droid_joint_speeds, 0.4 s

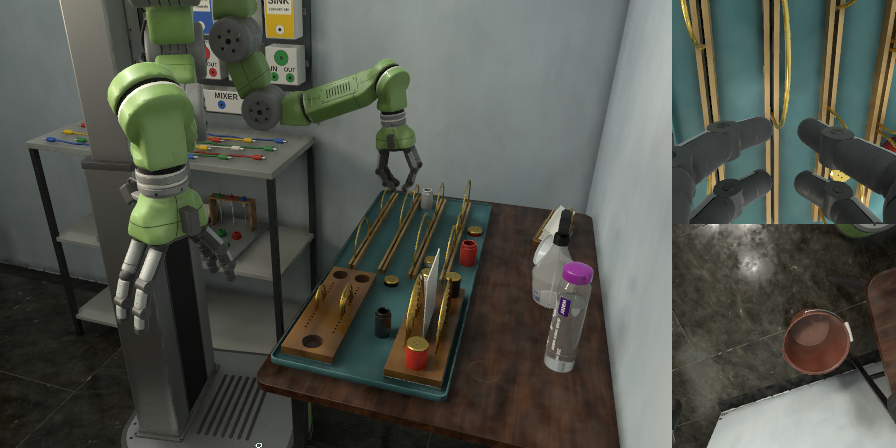R joints 70 -32 85 61 116 152 -15, 202 -536 275, 0 1 -100, 48 88 0, 126, tips 18 -74 147, 18 74 147, -18 74 147, -18 -74 147. L joints -1 -7 16 102 137 128 -54, 457 178 150, 15 -4 -99, 97 -18 16, 14, tips 18 15 147, 18 -15 146, -18 -15 147, -18 15 147. Torso joints 779. Base. Camera 511 -1138 698, -14 88 -45, 99 16 -1

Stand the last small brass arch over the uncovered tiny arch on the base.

[0.00, 0.00, 0.01, 0.00, 0.00, 0.00, 0.00, 0.00, 0.000, 0.000, 0.000, 0.000, 0.000, 0.000, 0.000, 0.000, 0.000, 0.000, 0.000, 0.000, 0.61, 0.22, -0.05, -0.31, 0.20, -0.19, -0.46, 0.89, 0.000, 0.000, 0.000, 0.000, 0.000, 0.000, 0.000, 0.000, 0.000, 0.000, 0.000, 0.000, -0.001, 0.000, 0.000, 0.000]
